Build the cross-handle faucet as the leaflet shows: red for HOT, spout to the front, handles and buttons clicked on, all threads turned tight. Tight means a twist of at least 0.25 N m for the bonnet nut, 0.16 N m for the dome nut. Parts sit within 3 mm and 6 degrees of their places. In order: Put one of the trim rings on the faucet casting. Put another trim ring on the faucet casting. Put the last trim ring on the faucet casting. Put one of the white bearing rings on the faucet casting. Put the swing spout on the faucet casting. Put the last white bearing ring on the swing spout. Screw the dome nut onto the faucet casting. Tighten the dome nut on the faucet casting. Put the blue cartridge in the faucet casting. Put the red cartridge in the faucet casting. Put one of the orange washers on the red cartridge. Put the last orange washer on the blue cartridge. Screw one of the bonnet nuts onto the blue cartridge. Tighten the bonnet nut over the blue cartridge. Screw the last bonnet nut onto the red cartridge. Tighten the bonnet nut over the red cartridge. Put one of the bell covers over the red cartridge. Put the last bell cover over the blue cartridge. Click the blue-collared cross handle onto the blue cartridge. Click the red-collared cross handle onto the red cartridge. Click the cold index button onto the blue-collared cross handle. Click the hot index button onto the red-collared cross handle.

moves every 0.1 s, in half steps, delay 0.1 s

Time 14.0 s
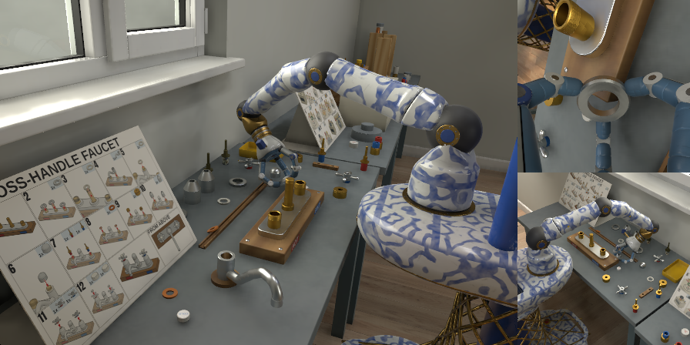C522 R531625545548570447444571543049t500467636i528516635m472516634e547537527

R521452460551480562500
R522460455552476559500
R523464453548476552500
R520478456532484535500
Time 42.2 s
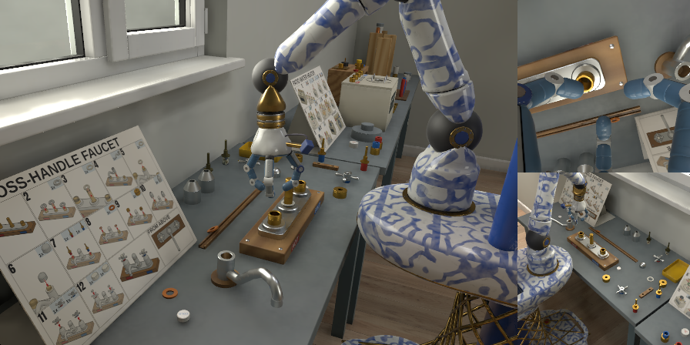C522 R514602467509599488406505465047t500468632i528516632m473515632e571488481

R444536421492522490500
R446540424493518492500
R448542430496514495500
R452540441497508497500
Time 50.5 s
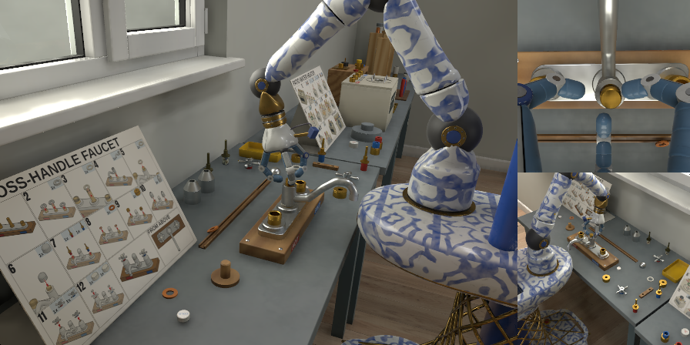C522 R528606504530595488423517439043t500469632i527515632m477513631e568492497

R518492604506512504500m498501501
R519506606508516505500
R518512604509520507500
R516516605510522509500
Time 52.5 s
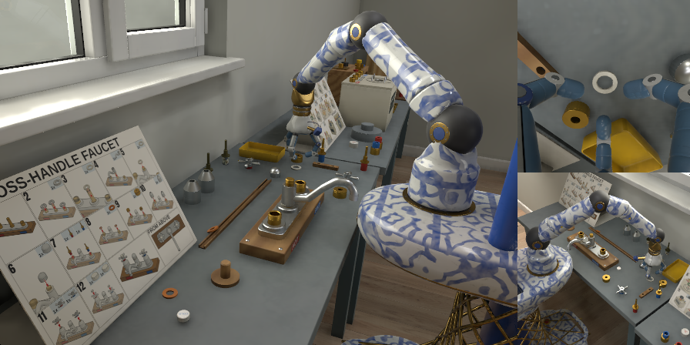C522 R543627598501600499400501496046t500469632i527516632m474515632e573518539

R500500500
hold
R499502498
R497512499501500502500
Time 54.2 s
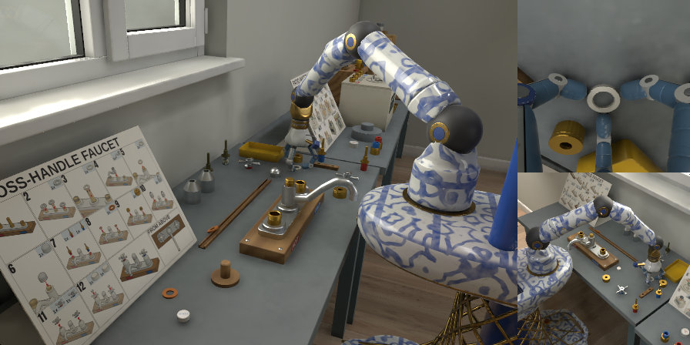C522 R542638599500600500400500496040t500472632i524514632m476514632e571524542

Ri496498500m504498500
Rt500503500i496498500m504497500
Rt500499499i498499499m502499499
Rt500501498i496498497m504497497
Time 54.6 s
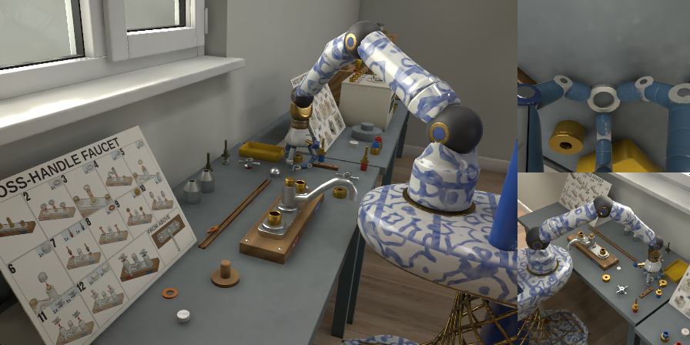C522 R542638599500600500400500496031t500476633i521512633m480512633e571524542

hold
R501498497t500504499i496497498m505497498
R498484490m504498499
R496466478i495497498m505498498
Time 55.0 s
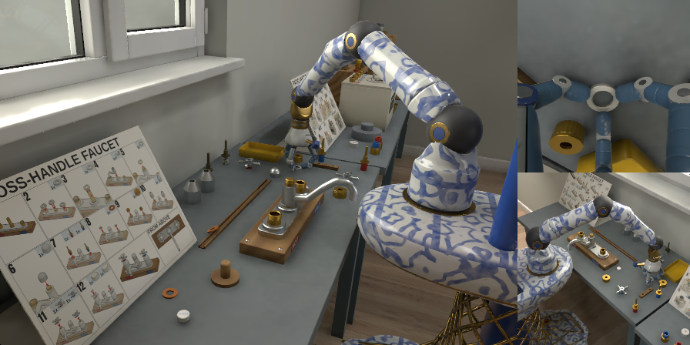C522 R542638598500600500400500496030t500476632i520511632m481511632e571524542

R492452456500498500500t500505498m505497497
R489446431500494500500i493496497m506496497
R484446414500488500500
R483448406500480500500t500506497i492495496m507495496
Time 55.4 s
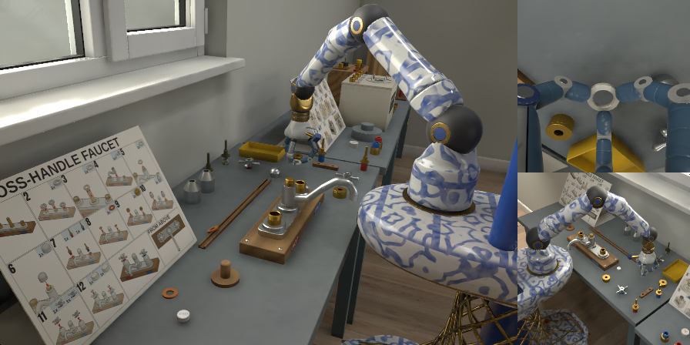C522 R540628587499600501400500493030t500476633i520511632m481511632e572514535

R482454402497474499500
R481456400497472499500
R481460398499468498500
R482462396499464498500
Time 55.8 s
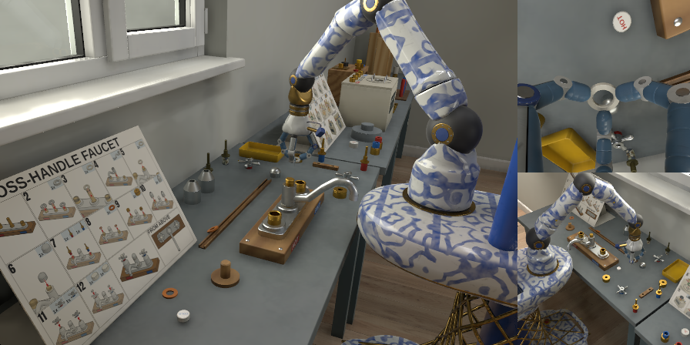C522 R536618567499600501403500474030t500476633i520511633m482511632e574500522

R482464396497462499500
R480464396497464499500
R480466396497464499500
R479468395497466499500
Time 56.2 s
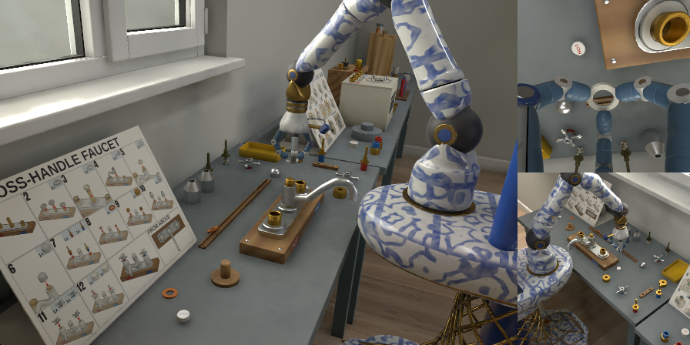C522 R533611548499600501412500452030t500476633i520511633m482511632e578491509

R482468396500468500500
R481470394500472500500
R482474396497476499500
R481476400497482499500i492495495m506494496
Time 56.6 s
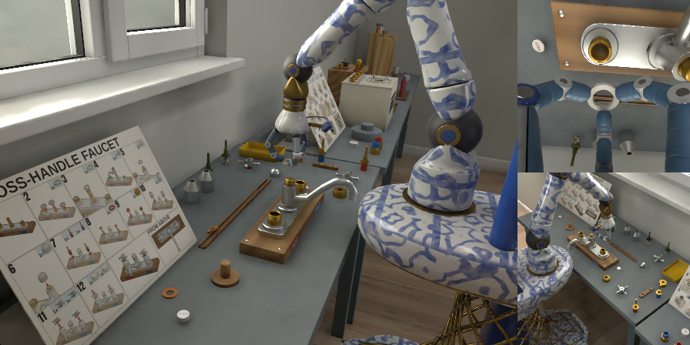C522 R528604523499600501427500432030t500476633i520511633m482511632e582486498

R484480412498490501500
R486486424
R489496444497498499500
R492502462
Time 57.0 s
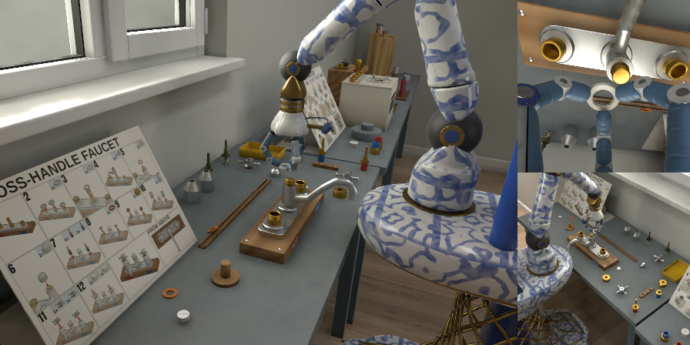C522 R524600505499600501432500427030t500476633i520511633m481511632e585483491

R495502481
hold
R500500500
hold
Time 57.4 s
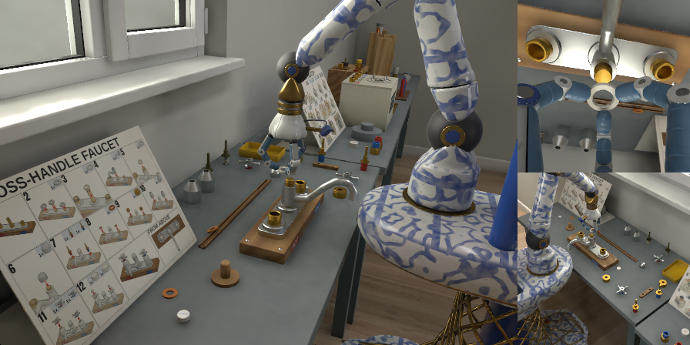C522 R524601501500600500432500427030t500476633i520511633m481511632e584484490

R503502501
R510508498
R518516495
R518520495
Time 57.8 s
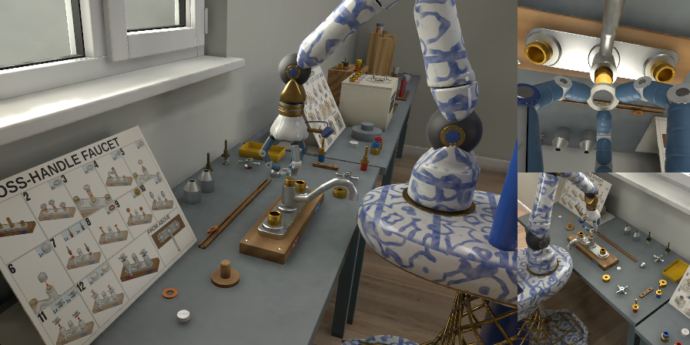C522 R525602501500600500432500427030t500476633i520511633m481511632e584484490

R510520498
R506518500
R502516499
R500518500
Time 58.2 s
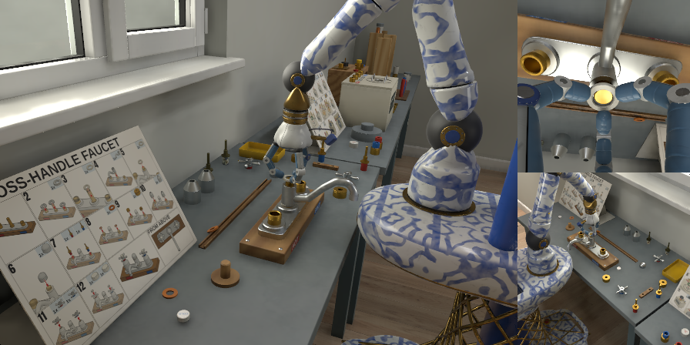C522 R527606501500600500432500427030t500476633i520511633m481511632e583484490

R500520500
R500512500
R500504500
hold
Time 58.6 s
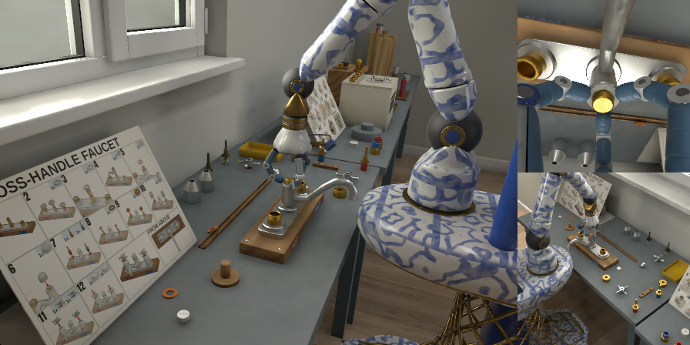C522 R527609501500600500432500427030t500476633i520511633m481511632e581485491

hold
Rt500503498i496497498m503497498
R500500500500498500500t500500499i499500500m501500500
Rt500499500i501501500m499501500
R501496502500498500500t500498500i502501500m498501500
R501482508500500500500t500497500i503502500m497502500
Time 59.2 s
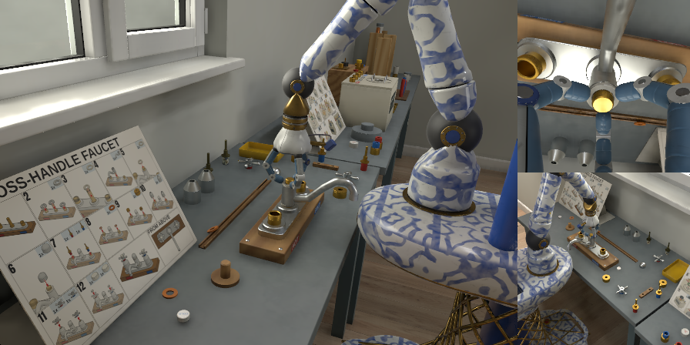C522 R527609501500600500433500426030t500476632i520511633m481511632e581485491

R499466520500502500500t500495500i505503500m494503500
R496462551t500495500i505504500m494504500
R493470582500498500500i504503500m495503500
R492488602500496500500
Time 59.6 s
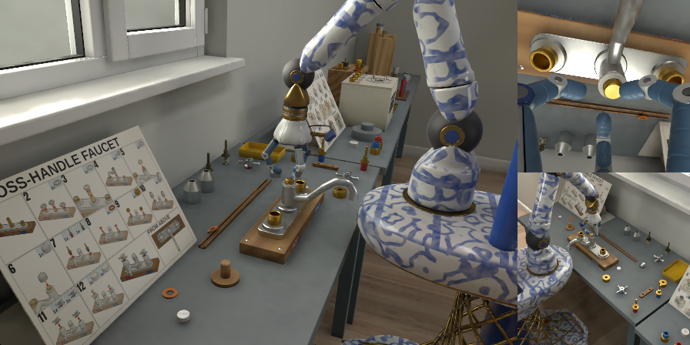C522 R527604504499600500433500426039t500471632i524513633m477513632e584484491

R492506608502494499500
R491518611502492499500
R491524612502490499500
R493528610500490500500
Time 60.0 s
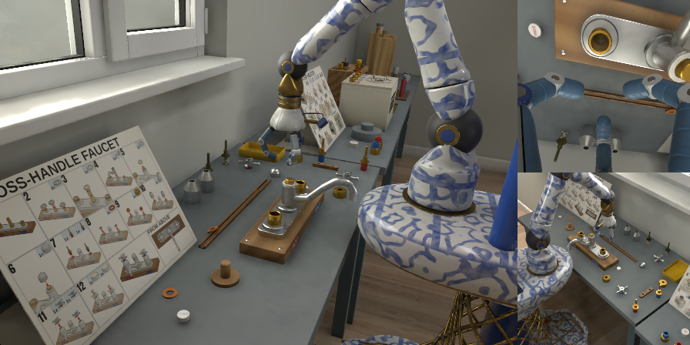C522 R525603525500600500435500424046t500469633i527515633m473515633e580487501

R492532608500490500500
R492536608503490501500
R491540606503490501500
R490542604503492501500e473554559
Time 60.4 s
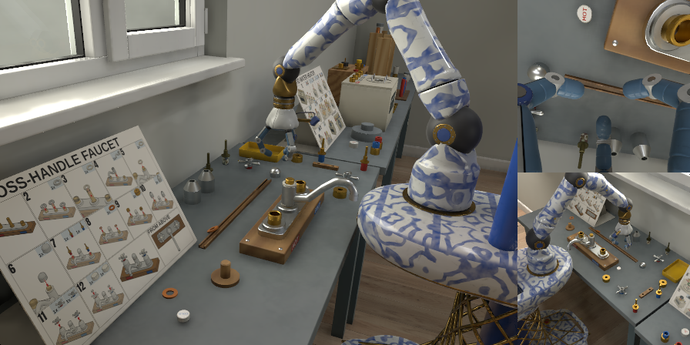C522 R524610551500600499442499419046t500469633i527515633m473515633e575496515

R491544600503494501500
R492542586503496501500
R495538570
R495532549
